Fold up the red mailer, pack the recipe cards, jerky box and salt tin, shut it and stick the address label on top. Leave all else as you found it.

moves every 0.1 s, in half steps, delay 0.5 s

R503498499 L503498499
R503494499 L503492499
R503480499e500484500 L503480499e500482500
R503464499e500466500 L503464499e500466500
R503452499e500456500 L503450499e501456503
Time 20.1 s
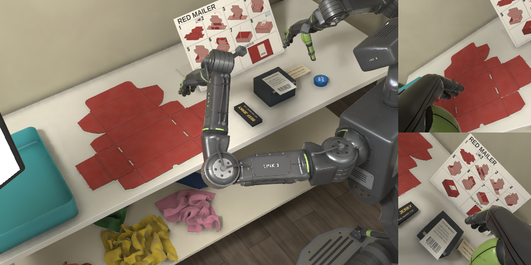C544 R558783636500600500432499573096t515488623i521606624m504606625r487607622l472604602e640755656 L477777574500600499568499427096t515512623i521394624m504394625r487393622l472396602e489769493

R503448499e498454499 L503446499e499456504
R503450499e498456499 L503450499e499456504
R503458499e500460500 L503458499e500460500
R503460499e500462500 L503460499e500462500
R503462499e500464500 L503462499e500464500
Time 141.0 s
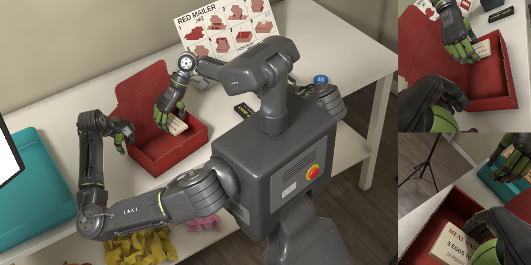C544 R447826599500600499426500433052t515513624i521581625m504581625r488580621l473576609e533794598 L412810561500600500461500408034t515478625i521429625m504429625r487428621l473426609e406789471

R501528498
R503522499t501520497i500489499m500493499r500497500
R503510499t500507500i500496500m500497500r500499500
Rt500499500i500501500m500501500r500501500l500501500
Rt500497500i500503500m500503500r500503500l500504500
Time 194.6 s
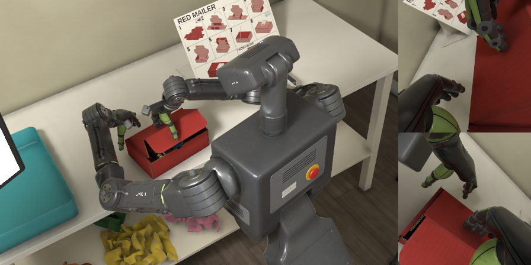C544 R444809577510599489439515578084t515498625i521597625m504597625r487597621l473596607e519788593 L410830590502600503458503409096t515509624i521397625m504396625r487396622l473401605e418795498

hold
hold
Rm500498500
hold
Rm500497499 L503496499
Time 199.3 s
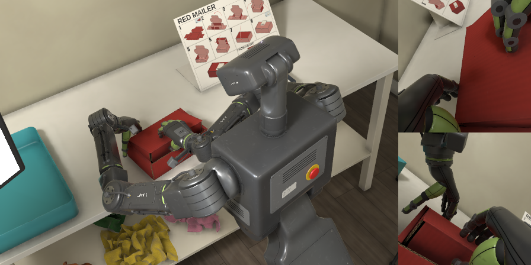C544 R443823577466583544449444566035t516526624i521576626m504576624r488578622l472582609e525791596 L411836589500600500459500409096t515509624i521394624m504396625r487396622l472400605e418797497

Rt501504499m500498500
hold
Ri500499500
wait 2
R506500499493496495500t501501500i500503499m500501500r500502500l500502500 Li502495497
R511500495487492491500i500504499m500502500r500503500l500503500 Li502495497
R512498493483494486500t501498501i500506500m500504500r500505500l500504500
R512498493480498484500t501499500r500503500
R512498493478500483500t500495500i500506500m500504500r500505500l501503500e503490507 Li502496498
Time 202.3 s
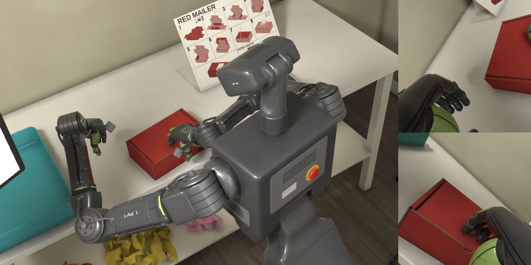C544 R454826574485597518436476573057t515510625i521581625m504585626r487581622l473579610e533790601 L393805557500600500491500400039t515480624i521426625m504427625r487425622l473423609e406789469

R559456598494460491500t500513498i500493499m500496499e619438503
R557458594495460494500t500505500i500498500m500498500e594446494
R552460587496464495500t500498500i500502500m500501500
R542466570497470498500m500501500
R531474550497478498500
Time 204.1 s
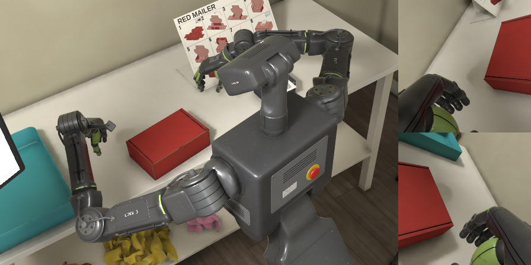C544 R481804621491600501402491518040t515519624i521574625m504574625r487575622l473577610e585763611 L393805558500600500491500400040t515481624i521425625m504426625r487425622l473423609e406789469

R565504501515520520500
R592506500520526528500
R602506499522528532500
R589506498520526528500
R565506496516520523500
R554506498514516519500
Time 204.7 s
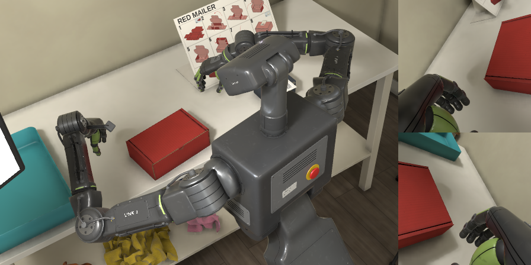C544 R485805621487599505404486522040t515519624i521574625m504574625r487575622l473577610e594763607 L393805558500600500491500400040t515481624i521425625m504426625r487425622l473423609e406789469

R553506500512516518500
R556504499512518518500
R557504498512518518500
R557504498514516519500e530488460
R559504499514516519500
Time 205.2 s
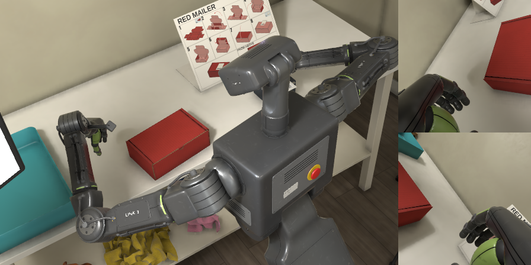C544 R507806622466590527418457538040t515519624i521574625m504574625r487575622l473577610e619759590 L393805557500600500491500400040t515481624i521425625m504426625r487425622l473423609e406789469

R566506499517520521500
R578510500519524525500
R585516500520526528500
R595522499521526529500
R599532500520524528500
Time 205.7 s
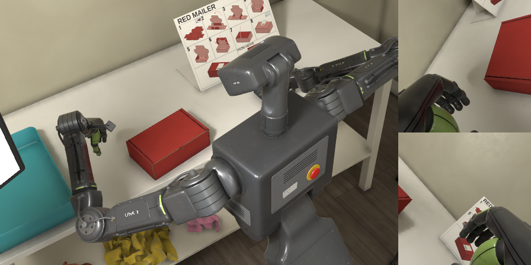C544 R522808623457579543433440543040t515519624i521574625m504574625r487575622l473577610e628753579 L393805557500600500491500400040t515481624i521425625m504426625r487425622l473423609e406789469

R592544500516520523500
R577546501511514515500e475518541
R557540502509510508500
R538528501504506505500
R516512501
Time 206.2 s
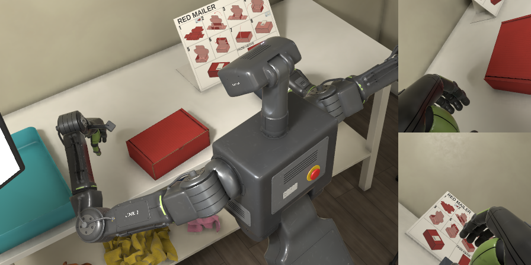C544 R545812624452558566461419543040t515519624i521574625m504574625r487575622l473577610e631752574 L393805557500600500491500400040t515481624i521425625m504426625r487425622l473423609e406789469

hold
R501498498501502498500
hold
hold
hold
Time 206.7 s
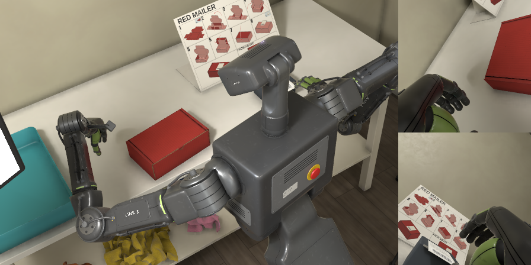C544 R561821625452547574475412540040t515519624i521574625m504574625r487575622l473577610e627756581 L393805558500600500490500400040t515481624i521425625m504426625r487425622l473423609e406789469

R498498499
hold
R498498499
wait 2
R489512512t500504500i500497500m500497500r500496500l500498500
R478528526t500505500i500496500m500495500r500495500l500497500
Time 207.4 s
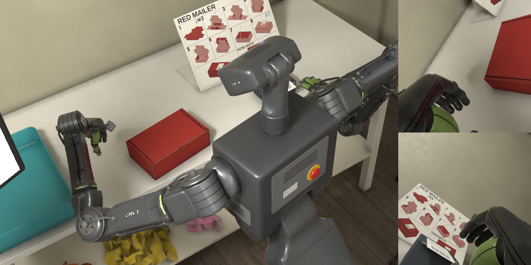C544 R561822625453547574475412540040t515519624i521574625m504574625r487575622l473577610e627756581 L393805558500600500491500400040t515481624i521425625m504426625r487425622l473423609e406789469

R473534532t500505500i500496500r500495500l500497500
R476528532t500501500i500499500m500499500r500497500l500495500
R478518529t500504499i500498500m500499500
R482508526t500502500i500498500m500498500
R484502523t500504499m500499500
R484500523t500498500i500501500
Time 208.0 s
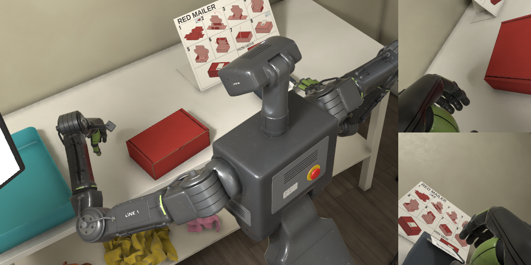C544 R557827630453547574475412540031t515524624i521570625m504570625r487570622l473574610e622761587 L393805557500600500491500400040t515481624i521425625m504426625r487425622l473423609e406789469

R483498525t500504500i500498500m500499500
R484496523t499498501i500501500m500501500
R492496512t500504500i500498500m500499500
Rt500498500i501500500
Rm500499500
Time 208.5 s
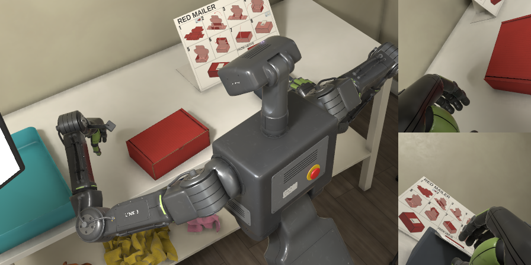C544 R552830638453547574475412540026t516527624i521568625m504568625r488569622l473570610e618765591 L393805558500600500491500400040t515481624i521425625m504426625r487425622l473423609e406789469

R499498497t500504500i500496500m500496500r500495500l500495500
Rt500504500m500496500
Ri500496500m500496500r500495500l500495500
Rt500503500i500496500m500495500r500495500l500494500
Rt500503500i500496500r500495500l500494500
Rt500503500i500496500m500495500r500494500l500494500
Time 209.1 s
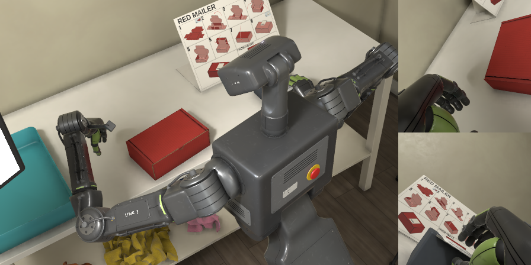C544 R550830641453547575475412540026t515526624i522568625m504567625r488569622l473570610e617765591 L393805558500600500491500400040t515481624i521425625m504426625r487425622l473423609e406789469

Rt500503500i500496500m500495500r500494500l500494500
Rt499504500i500495500m500495500r500494500l500494500
Ri500495500m500495500r500494500
Rt500504500i500495500m500495500
Rt500504500i500495500m500501500r500499499
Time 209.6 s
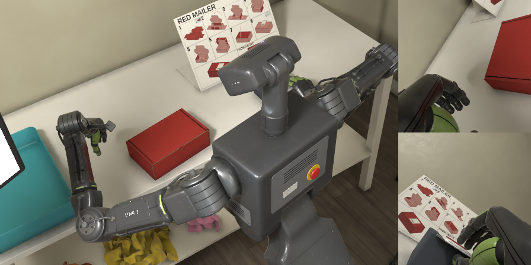C544 R550830641453547575475412540012t516533624i521561625m504560625r487560622l473560610e617765592 L393805558500600500491500400040t515481624i521425625m504426625r487425622l473423609e406789469

Rt500504500i500497500m500501499r500500499
Rt500506500i500500499
Rt501504498i499496498m500497499l500496500
Rt501509496i499492497m500496499r500499499
Rt502513494i499489496m500494498r501497499
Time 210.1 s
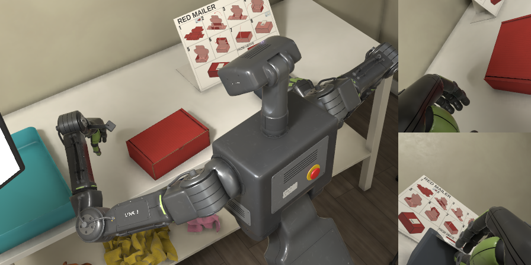C544 R550830641453547575475412540002t515537624i521554626m504554626r487552622l473554610e617765591 L393805557500600500491500400040t515481624i521425625m504426625r487425622l473423609e406789469

Rt501514495r501498499
Rr500499500
hold
hold
Rr500498499
